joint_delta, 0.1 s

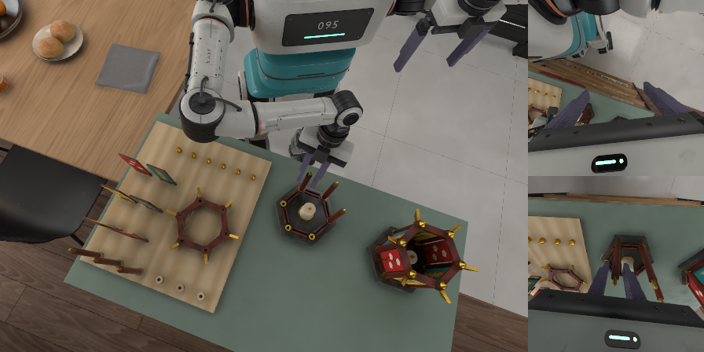R joints 95 15 -96 109 -103 96 -51, 426 -56 963, 28 -20 -94, 57 82 0, 32. L joints 125 61 -73 129 136 -112 81, 241 236 1183, 0 0 -100, 0 100 0, 128. Torso joints 391. Base. Camera 674 -260 1772, -32 10 -94, 16 99 5

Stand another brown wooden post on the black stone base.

R503499503501504503501500
